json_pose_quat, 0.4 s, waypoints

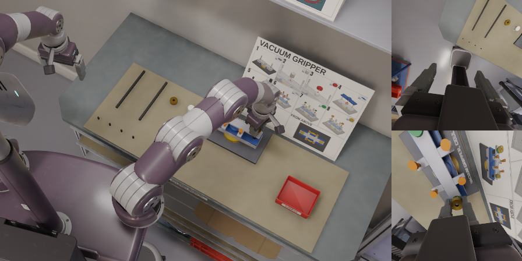R 494 -452 117, -1 0 -100, 86 -51 0, 27. L 396 142 370, 0 0 -100, 0 -100 0, 94. Base. Camera -349 -407 1627, 46 9 -88, 25 -97 3
{"right": {"position": [0.494, -0.452, 0.117], "rotation": [0.000, 0.869, 0.494, -0.004], "gripper": 0.027}, "left": {"position": [0.396, 0.142, 0.370], "rotation": [0.002, 1.000, 0.000, 0.002], "gripper": 0.094}, "base": [0.000, 0.000, 0.000]}

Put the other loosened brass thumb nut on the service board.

{"right": {"position": [0.495, -0.453, 0.117], "rotation": [0.000, 0.564, 0.826, -0.003], "gripper": 0.021}, "left": {"rotation": [0.000, 1.000, 0.000, -0.001]}}
